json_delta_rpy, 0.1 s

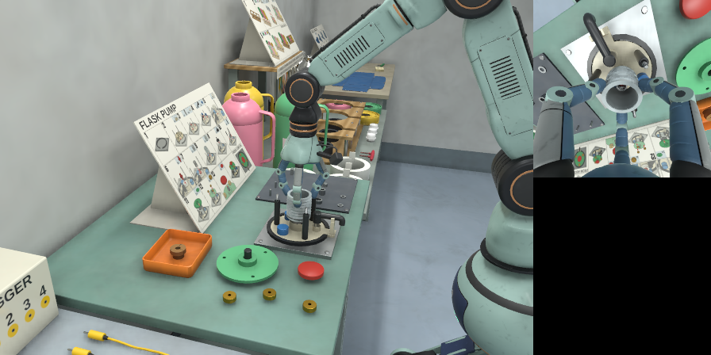R 413 -6 103, 1 0 -100, 81 58 0, 51, tips 0 -34 146, 29 17 147, -30 16 146. Base. Camera 222 915 568, 26 -87 -41, -96 -29 1

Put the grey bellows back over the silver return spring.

{"arm": {"position": {"x": 0.0, "y": -0.5, "z": -6.4}, "grip": 0.26}}
